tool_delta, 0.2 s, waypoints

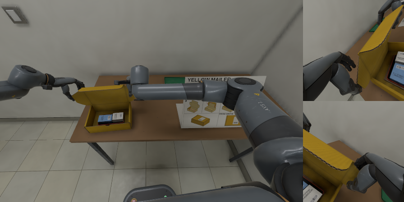R -123 462 477, -20 98 0, -20 -4 98, 28, tips 17 24 124, 26 69 125, 6 66 125, -15 69 121. L -411 461 457, 13 99 -1, -40 4 -92, 54, tips 16 -11 124, 27 -81 124, 6 -81 125, -16 -81 121. Base. Head -7 49. Camera 1378, 0 75 66, 100 0 0

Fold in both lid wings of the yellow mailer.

R498500500498503511491t500505500i500496500m500494500r500495500 L500500500t500500500i500500500r500500500 B500500500
